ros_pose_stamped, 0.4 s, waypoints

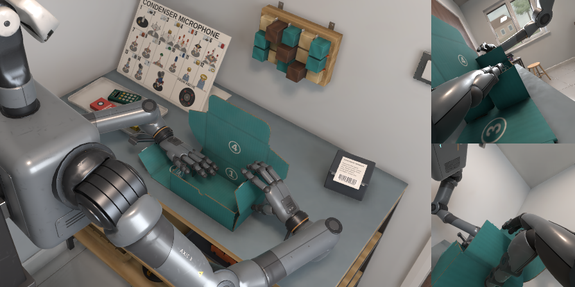R 502 -234 121, 11 92 -38, 5 38 92, 96, tips 17 -14 121, 29 106 124, 6 107 125, -18 107 121. L 475 -13 7, -15 -52 -84, -18 85 -50, 28, tips 58 -103 74, 33 -142 97, 6 -153 101, -22 -144 97. Camera -245 -700 1059, 58 47 -67, 67 -73 7
right_pose: {position: {x: 0.5017, y: -0.2343, z: 0.1211}, orientation: {x: 0.048, y: 0.830, z: 0.555, w: 0.031}}
right_gripper: {position: 0.0960}
right_thumb: {thumb_x: 0.0168, thumb_y: -0.0140, thumb_z: 0.1213}
right_index: {index_x: 0.0291, index_y: 0.1059, index_z: 0.1235}
right_middle: {middle_x: 0.0056, middle_y: 0.1069, middle_z: 0.1245}
right_ring: {ring_x: -0.0180, ring_y: 0.1070, ring_z: 0.1208}
left_pose: {position: {x: 0.4747, y: -0.0131, z: 0.0075}, orientation: {x: 0.066, y: -0.957, z: 0.266, w: 0.097}}
left_gripper: {position: 0.0279}
left_thumb: {thumb_x: 0.0579, thumb_y: -0.1033, thumb_z: 0.0742}
left_index: {index_x: 0.0333, index_y: -0.1424, index_z: 0.0967}
left_middle: {middle_x: 0.0056, middle_y: -0.1529, middle_z: 0.1015}
left_ring: {ring_x: -0.0219, ring_y: -0.1442, ring_z: 0.0969}

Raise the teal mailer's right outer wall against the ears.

right_pose: {position: {x: 0.5039, y: -0.2311, z: 0.1194}, orientation: {x: 0.048, y: 0.827, z: 0.559, w: 0.030}}
right_thumb: {thumb_x: 0.0168, thumb_y: -0.0114, thumb_z: 0.1220}
right_index: {index_x: 0.0293, index_y: 0.1059, index_z: 0.1236}
right_middle: {middle_x: 0.0056, middle_y: 0.1064, middle_z: 0.1245}
right_ring: {ring_x: -0.0181, ring_y: 0.1065, ring_z: 0.1207}
left_pose: {position: {x: 0.4736, y: -0.0109, z: -0.0086}, orientation: {x: 0.072, y: -0.956, z: 0.263, w: 0.113}}
left_gripper: {position: 0.0289}
left_thumb: {thumb_x: 0.0594, thumb_y: -0.1021, thumb_z: 0.0741}
left_index: {index_x: 0.0334, index_y: -0.1419, index_z: 0.0969}
left_middle: {middle_x: 0.0056, middle_y: -0.1523, middle_z: 0.1015}
left_ring: {ring_x: -0.0209, ring_y: -0.1414, ring_z: 0.0999}
